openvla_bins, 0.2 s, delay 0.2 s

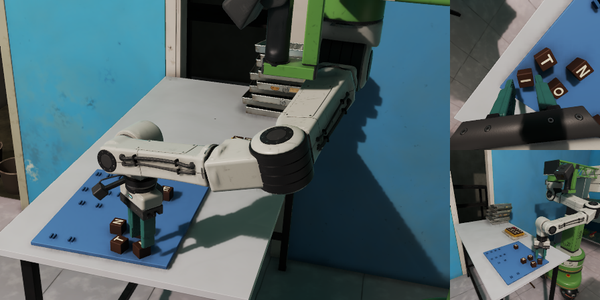R -179 185 1301, -4 90 44, -61 -37 70, 37. Base. Camera 811, 4 -89 -45

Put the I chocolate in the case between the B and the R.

128 132 131 128 128 128 101 128 128 128
